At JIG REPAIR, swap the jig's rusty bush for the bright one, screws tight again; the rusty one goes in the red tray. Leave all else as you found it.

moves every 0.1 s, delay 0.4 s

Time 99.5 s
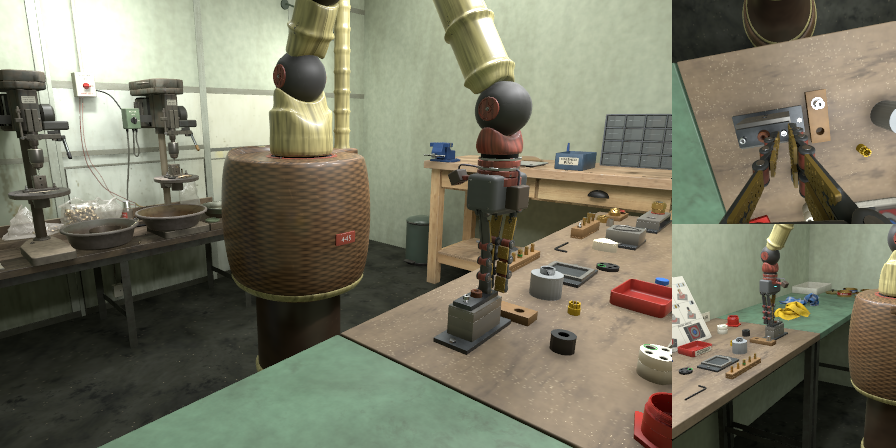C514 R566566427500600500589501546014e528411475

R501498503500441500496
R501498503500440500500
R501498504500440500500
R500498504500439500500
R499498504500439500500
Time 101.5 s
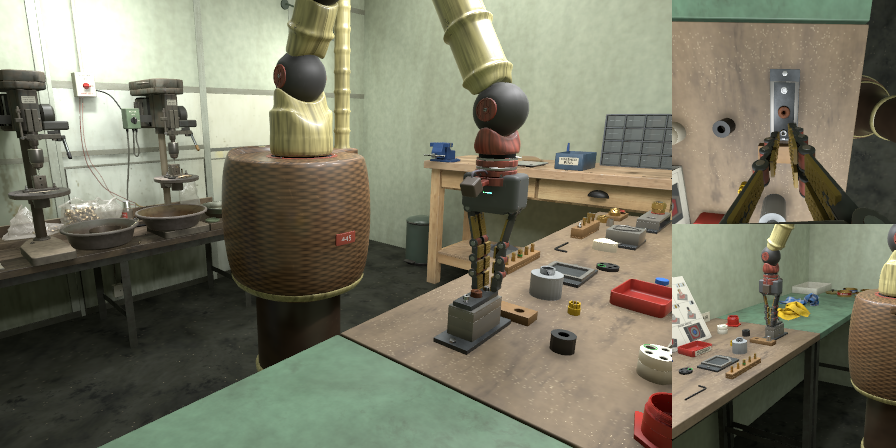C514 R566566430500600500434500575014e528410477

R498499497500561499500
R497499498500560499493
R496499498501556500500
R496498499501548500500
R497498499500530500500
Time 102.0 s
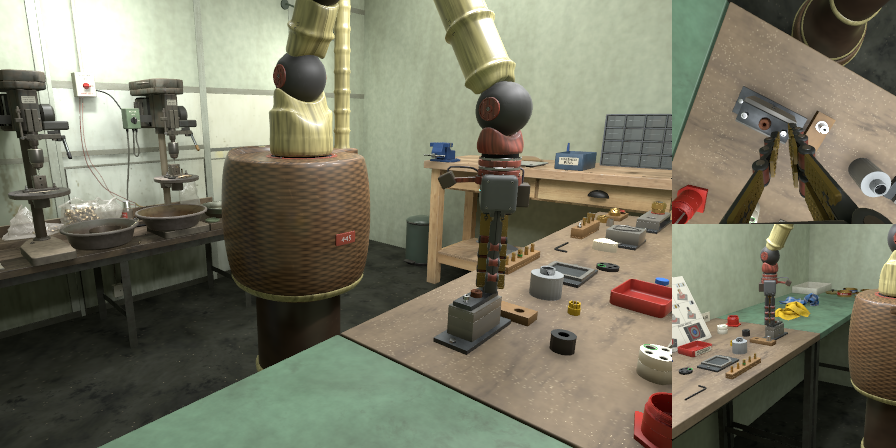C514 R566566428500600500539500592014e528411476

R499498500499508500500
R500498501499478500500
R501499502500454500497
R501499503500442500500
R501499503500439500500
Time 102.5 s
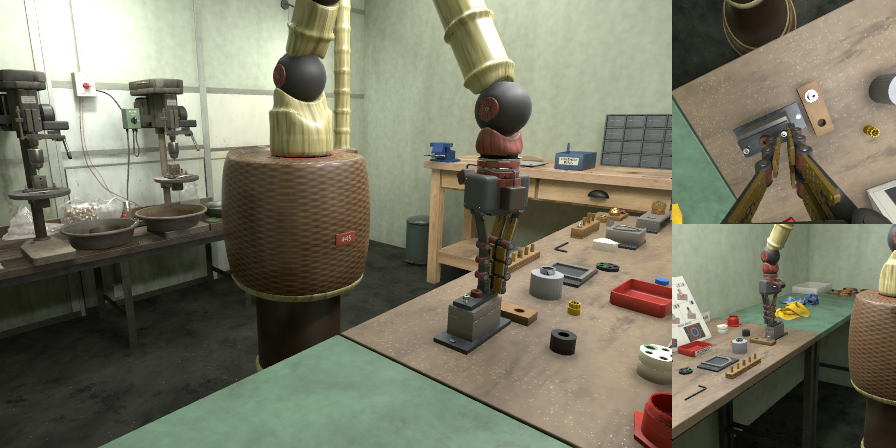C514 R565566427499600500592501538008e528411475

R500499504500439500500
R500499504500440500500
R499499504500440501500
R498499504500440501500
R498499504500440500500
